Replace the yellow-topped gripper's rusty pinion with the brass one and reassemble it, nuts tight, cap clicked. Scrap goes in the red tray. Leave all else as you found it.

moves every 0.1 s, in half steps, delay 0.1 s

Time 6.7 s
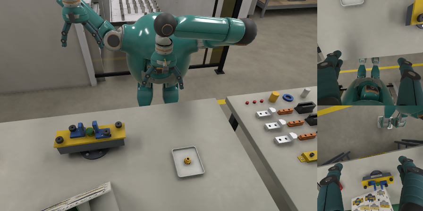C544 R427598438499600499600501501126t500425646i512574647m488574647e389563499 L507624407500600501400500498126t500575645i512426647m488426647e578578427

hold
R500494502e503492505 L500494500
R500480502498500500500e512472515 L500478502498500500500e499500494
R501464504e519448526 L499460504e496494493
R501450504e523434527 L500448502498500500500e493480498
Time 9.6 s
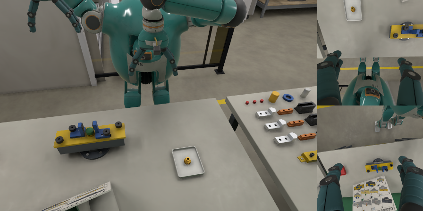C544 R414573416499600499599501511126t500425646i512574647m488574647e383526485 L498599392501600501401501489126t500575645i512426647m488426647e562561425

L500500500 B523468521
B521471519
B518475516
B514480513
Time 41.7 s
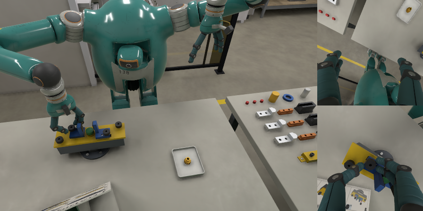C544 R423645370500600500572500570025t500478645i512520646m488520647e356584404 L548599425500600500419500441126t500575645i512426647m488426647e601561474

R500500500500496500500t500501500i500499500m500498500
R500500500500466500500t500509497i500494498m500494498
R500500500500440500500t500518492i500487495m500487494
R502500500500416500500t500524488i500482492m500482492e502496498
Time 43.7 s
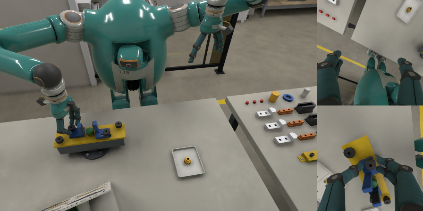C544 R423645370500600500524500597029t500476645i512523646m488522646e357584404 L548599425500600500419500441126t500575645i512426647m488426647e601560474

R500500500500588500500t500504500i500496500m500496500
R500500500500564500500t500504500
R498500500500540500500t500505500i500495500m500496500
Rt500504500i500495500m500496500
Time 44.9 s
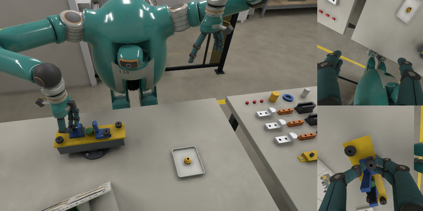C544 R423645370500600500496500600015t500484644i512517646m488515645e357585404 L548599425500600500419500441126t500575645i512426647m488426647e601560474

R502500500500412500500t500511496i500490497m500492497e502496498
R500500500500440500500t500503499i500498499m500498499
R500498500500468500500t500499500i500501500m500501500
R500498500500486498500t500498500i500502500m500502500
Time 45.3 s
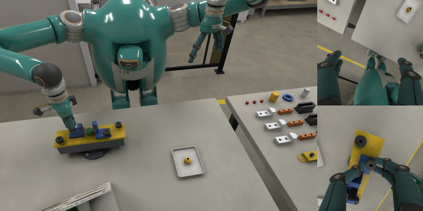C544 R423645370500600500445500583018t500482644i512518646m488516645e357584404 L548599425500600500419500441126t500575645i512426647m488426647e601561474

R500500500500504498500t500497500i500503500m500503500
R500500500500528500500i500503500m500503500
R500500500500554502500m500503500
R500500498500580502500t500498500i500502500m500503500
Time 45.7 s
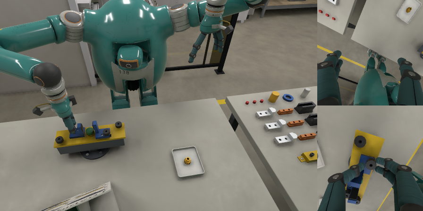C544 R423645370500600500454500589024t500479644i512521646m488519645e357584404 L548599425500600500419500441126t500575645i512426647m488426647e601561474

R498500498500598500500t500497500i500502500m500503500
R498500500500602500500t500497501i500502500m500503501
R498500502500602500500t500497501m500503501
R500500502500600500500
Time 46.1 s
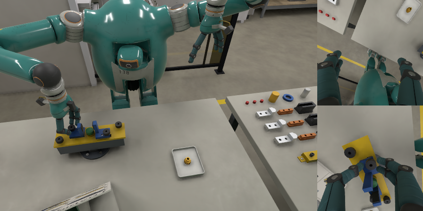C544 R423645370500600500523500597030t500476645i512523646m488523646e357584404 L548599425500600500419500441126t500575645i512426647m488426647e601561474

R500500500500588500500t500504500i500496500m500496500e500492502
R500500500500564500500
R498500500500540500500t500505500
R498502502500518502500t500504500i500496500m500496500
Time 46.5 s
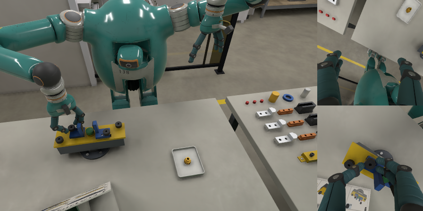C544 R423645370500600500572500569024t500479645i512521646m488520646e357583404 L548599425500600500419500441126t500575645i512426647m488426647e601560474

R500500500t500501500i500499500m500499500
Rt500507497i500495498m500495498
Rt500517492i500488495m500488495
R500500500500492500500t500526486i500480492m500481492
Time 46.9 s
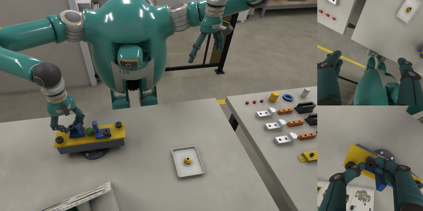C544 R423645370500600500575500566019t500482645i512518646m488516645e357583404 L548599425500600500419500441126t500575645i512426647m488426647e601560474

R500500500500468498500t500525487i500480492
R500498500500440498500t500521490i500482493m500485495
R502498500500420500500t500516494i500485495m500490497
R502498500500408500500
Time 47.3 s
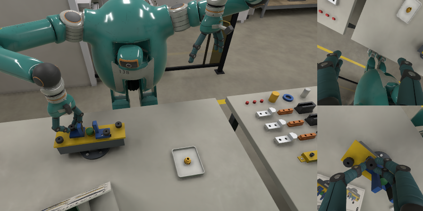C544 R423645370500600500551500586015t500484643i512518646m488514645e356584404 L548599425500600500419500441126t500575645i512426647m488426647e601560474

R502498500500402500500i500484494m500490496
R500500500500402500500e502496498
R500500500500404500500
R500498500500414500500t500510496i500490497m500494498
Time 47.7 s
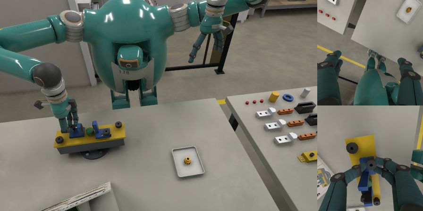C544 R423645370500600500483500598016t500484644i512518646m488514645e357584404 L548599425500600500419500441126t500575645i512426647m488426647e601560474

R500498500500440500500t500502499i500498499m500499499
R500500500500466500500t500499500i500501500m500501500
Rt500498500i500502500m500502500
R500500500500504500500t500497500i500503500m500503500
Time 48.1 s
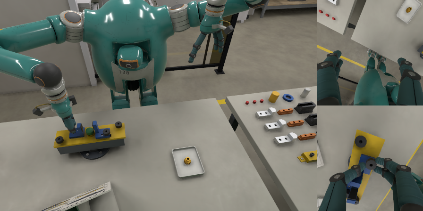C544 R423645370500600500446500584019t500482645i512520646m488516645e357585404 L548599425500600500419500441126t500575645i512426647m488426647e601561474

R500500500500528500500t500496500i500504500m500504500
R500500500500552500500t500497500
R500500500500576500500t500497500i500501500m500504500
R500500500500592500500t500497501i500501501m500504501
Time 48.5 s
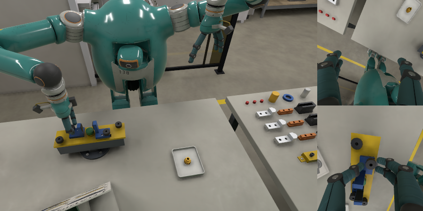C544 R423645370500600500471500596027t500478645i512524646m488520645e357585404 L548599425500600500419500441126t500575645i512426647m488426647e601561474

R498500500500598500500m500504501
R498500500500598500500e498492502
R498500500500596500500t500499500
R500500500500586502500t500505500i500494500m500496501
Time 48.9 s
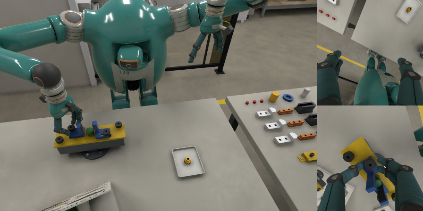C544 R423645370500600500541500591032t500475646i512524647m488524646e357584404 L548599425500600500419500441126t500575645i512426647m488426647e601561474

R500500500500564502500
R500500500500538500500t500505500i500494500m500495500
R498500500500516500500t500501499i500498499m500498499
R500500502500496500500t500508497i500494498m500494498
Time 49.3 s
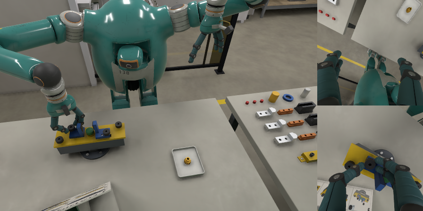C544 R423645370500600500574500567023t500479646i512519647m488519647e357584404 L548599425500600500419500441126t500575645i512426647m488426647e601561474

R500500500500468500500t500517493i500487495m500487495
R500500500500440500500t500525488i500481492m500481492
R500498500500420500500t500524488i500479491
R502498500500408500500t500523489i500478491m500484494
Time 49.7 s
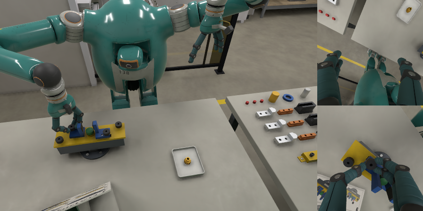C544 R423645370500600500551500586015t500484644i512518646m488514645e357584404 L548599425500600500419500441126t500575645i512426647m488426647e601561474

R502498500500404498500t500517493i500482493m500489496e502496500
R502498500500402498500t500514495i500484494m500492497
R502498500500404500500t500513495m500492497
R500500500500414500500t500509497i500490497m500495499
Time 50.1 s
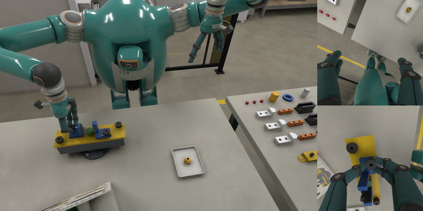C544 R423645370500600500482500598015t500483644i512518646m488514645e357584404 L548599425500600500419500441126t500575645i512426647m488426647e601561474

R500498500500440500500t500503499i500498500m500499500
R500498500500468500500t500500499i500501500m500501500
R502500498500486500500t500498499i500502499m500502499
R500500498500504500500t500497499i500503499m500503499
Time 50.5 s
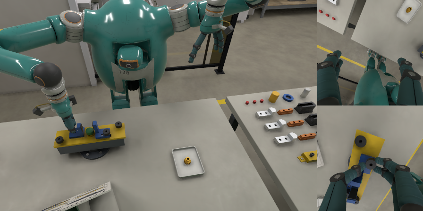C544 R423645370500600500447500585019t500482645i512520647m488515646e357585404 L548599425500600500419500441126t500575645i512426647m488426647e601561474

R500500500500528500500t500496500i500504500m500506500
R498500500500554500500t500495501i500505500m500508501
R498500500500576500500t500496501i500503500
R498500500500592500500t500497501i500501500e498492502
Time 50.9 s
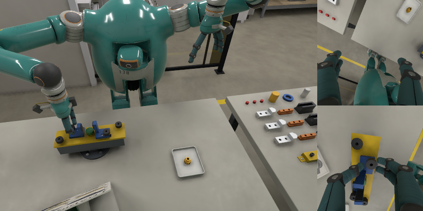C544 R423645370500600500472500596029t500477645i512524646m488522646e357585404 L548599425500600500419500441126t500575645i512426647m488426647e601561474

R500500500500596500500
R500500500500598500500m500501501
R498500502500596500500t500499500
R498500502500586502500t500505500i500496500m500496500
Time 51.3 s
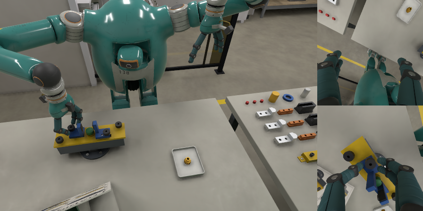C544 R423645370500600500542500591032t500475645i512524646m488525646e357584404 L548599425500600500419500441126t500575645i512426647m488426647e601561474

R500500500500564502500t500505500m500495500
R500500500500540500500i500496500m500495500
Rt500499500i500496500m500495500
R500500500500494500500t500499500i500496500m500496500
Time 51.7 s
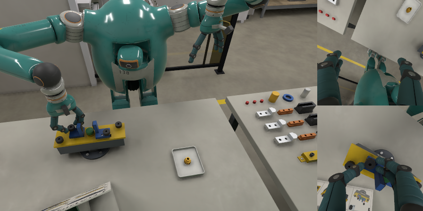C544 R423645370500600500575500567024t500479645i512520646m488520647e357584404 L548599425500600500419500441126t500575645i512426647m488426647e601561474

R500500500500466500500t500501500i500501500m500499500
R500500500500440500500t500511497i500495498m500495498
R502500500500416500500t500521492i500487495m500487495e502496500
R502500500500402500500t500528486i500479492m500480491
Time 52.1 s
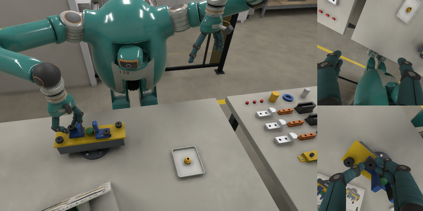C544 R422645370500600500550500586018t500482645i512518646m488516646e357584404 L548599425500600500419500441126t500575645i512426647m488426647e601561474

R502500500500396498500t500525487
R502500500500398500500t500525487i500478491m500480491
R502498500500410500500
R502500500500426500500
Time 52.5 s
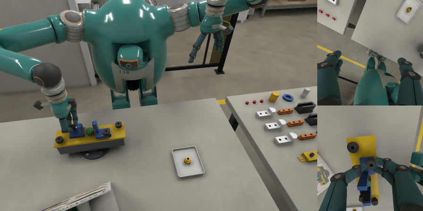C544 R423645370500600500478500598014t500484644i512517646m488514645e357584404 L548599425500600500419500441126t500575645i512426647m488426647e601560474

R500500500500448500500m500481492
R500500500500468500500
R500496500500484500500
R500494500
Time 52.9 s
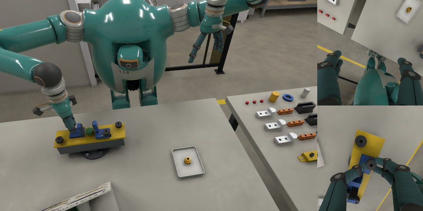C544 R423645370500600500447500585014t500484644i512517646m488514645e357585404 L548599425500600500419500441126t500575645i512426647m488426647e601560474

R500492500
R500494500
hold
hold
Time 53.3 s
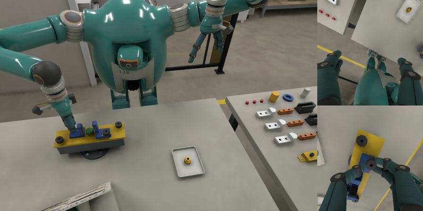C544 R423643370500600500446500584014t500484644i512517646m488514645e357585404 L548599425500600500419500441126t500575645i512426647m488426647e601560474

R492480499
R482464497
R457472491502500500500
R429496483
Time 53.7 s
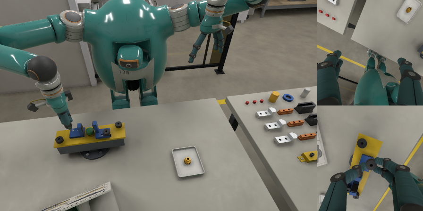C544 R420639369500600500446500584014t500484644i512517646m488514645e356583405 L548599425500600500419500441126t500575645i512426647m488426647e601560474

R406526476504500502500e461492543
R398550475e463498543
R408576478502500502500e470510534
R425592483
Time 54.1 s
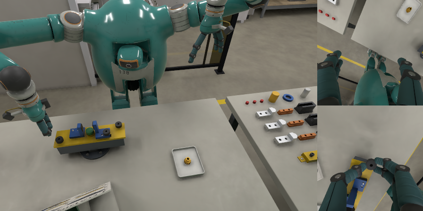C544 R400646364499600503446497584014t500484644i512517646m488514645e348581413 L548599425500600500419500441126t500575645i512426647m488426647e601561474

R451594489
R476588494
R492568497500500502500
R498546498
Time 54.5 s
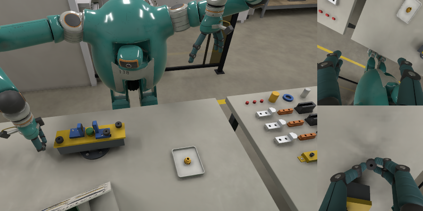C544 R391665362498600503446496584014t500484644i512517646m488514645e346587416 L548599425500600500419500441126t500575645i512426647m488426647e601561474

R500522500
R500506500t500524488i500477490
hold
hold
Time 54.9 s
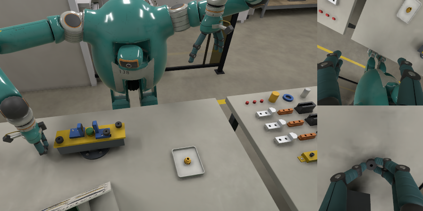C544 R391669362498600503446496584014t500485644i512517645m488514645e346590415 L548599425500600500419500441126t500575645i512426647m488426647e601560474

R500502500t500523489i500478490m500482492
R500500502t500516493i500484494m500487495
Rt500506498i500494499m500495499
Rt500499500i500501500m500501500
Rt500498500i500502500m500502500
Rt500498500i500503500m500503500
Rt500497500i500504500m500504500
Rt500494500i500506500m500507500
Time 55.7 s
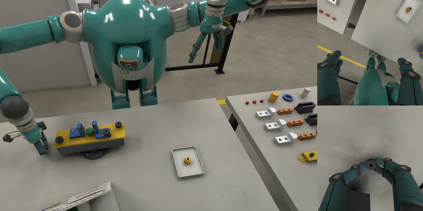C544 R391669363498600503446496584020t500481644i512520646m488517646e346590415 L548599425500600500419500441126t500575645i512426647m488426647e601561474

Rt500494501i500504501m500506501
Rt500496501i500502501
hold
R500496498
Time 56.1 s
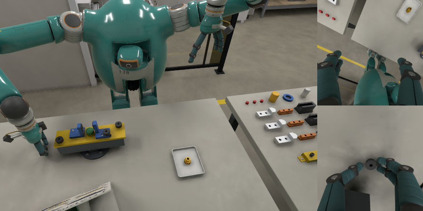C544 R391669363498600503446496584032t500475645i512525647m488523646e346590415 L548599425500600500419500441126t500575645i512426647m488426647e601561474

R500474500m500501500
R502446500t500496500i500504500m500505500
R510414501500504498500t500491500i500508500m500509500
R522396504500506498500i500508500
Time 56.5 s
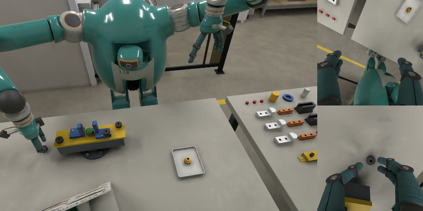C544 R392661363498600503446496584037t500473645i512526647m488526647e346587416 L548599425500600500419500441126t500575645i512426647m488426647e601561474

R545396509500514500500
R569416513502520500500e524474474
R595448515502528500500e539488455
R612476518500532500500e548508445
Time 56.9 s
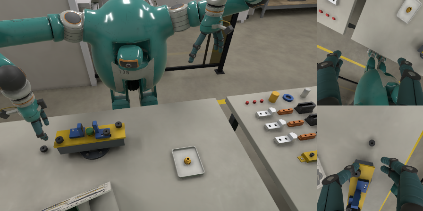C544 R403641364499600503457497590050t500466645i512533647m488533647e348580414 L548599425500600500419500441126t500575645i512426647m488426647e601560474

R608496519500532500500e552518442
R593502516500528500500e551514450
R567512513500520500500
R543514507498514500500
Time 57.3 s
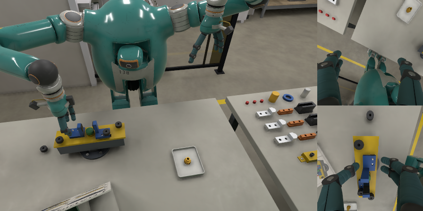C544 R425640368500600503477497597050t500466645i512533647m488533647e358583403 L548599425500600500419500441126t500575645i512426647m488426647e601561474

R520512505
R506504502
hold
hold
R498518498
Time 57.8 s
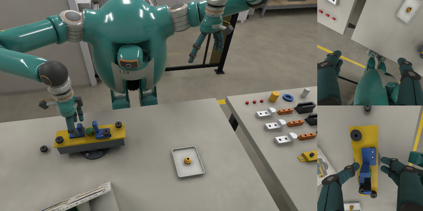C544 R429642369500600502482498598050t500466645i512533647m488533647e362584400 L548599425500600500419500441126t500575645i512426647m488426647e601560474

R498534496
R498540498
R498534498t500504500i500495500m500496500
R500522500t500512500i500488500m500488500
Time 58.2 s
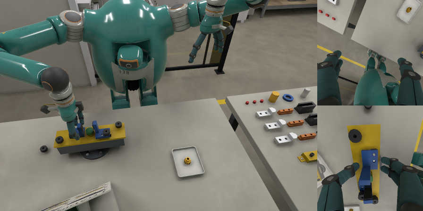C544 R429648368500600503482497598050t500466645i512533647m488533647e362587400 L548599425500600500419500441126t500575645i512426647m488426647e601560474

Rt500505499i500496499m500496499
Rt500512497i500492498m500492498
Rt500516494i500488496m500489496
Rt500517495i500487497m500488497
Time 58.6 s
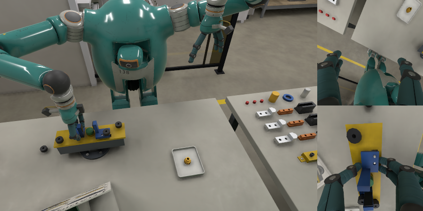C544 R429650368500600501482499598037t500473645i512527646m488526646e362588400 L548599425500600500419500441126t500575645i512426647m488426647e601560474

R498502502t500517495i500485496m500486496
R498494502
R498486502502500500500
R500474500
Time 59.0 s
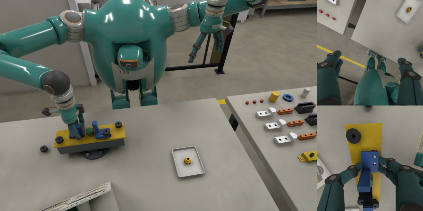C544 R428650369500600502482498598034t500474644i512525646m488525646e362588400 L548599425500600500419500441126t500575645i512426647m488426647e601561474

R500472500
R500480500
hold
hold
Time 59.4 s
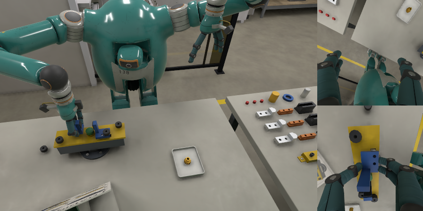C544 R428645369500600503482498598034t500474644i512525646m488525646e362586400 L548599425500600500419500441126t500575645i512426647m488426647e601560474

hold
R502478506500496500500
R505458520500490500500
R511464549498474500500
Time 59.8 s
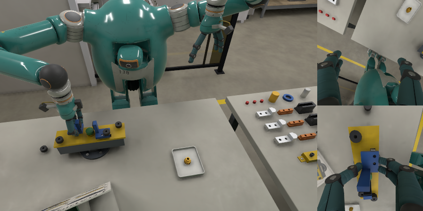C544 R428643369500600503481497598034t500474644i512525646m488525646e362585400 L548599425500600500419500441126t500575645i512426647m488426647e601561474

R520488579498458500500
R525516597496450500500
R523544601496448500500
R518580583498458498500e502532496
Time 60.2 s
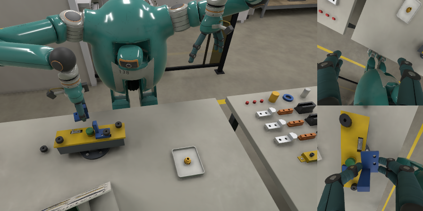C544 R432640384499600500455500589034t500474644i512525646m488525646e360583401 L548599425500600500419500441126t500575645i512426647m488426647e601560474

R514604559500470498500
R508606535500482498500
R505594516500490500500
R502572506500496500500
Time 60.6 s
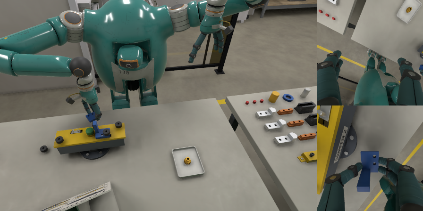C544 R436660398500600499435501576034t500474644i512525646m488525646e361593400 L548599425500600500419500441126t500575645i512426647m488426647e601561474

R500550502
R500526500
hold
R500508500
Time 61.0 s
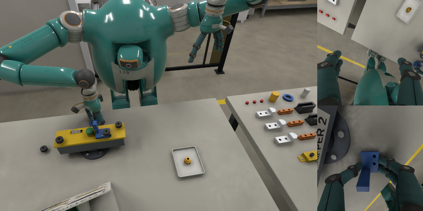C544 R436670399500600499433501574034t500474644i512525645m488524645e362600400 L548599425500600500419500441126t500575645i512426647m488426647e601560474

hold
Rt500521493i500484496m500485496
R500504500t500527489i500480494m500480494
R500502500500500500500t500521493i500484496m500485496
R500500498t500507498i500495499m500495499
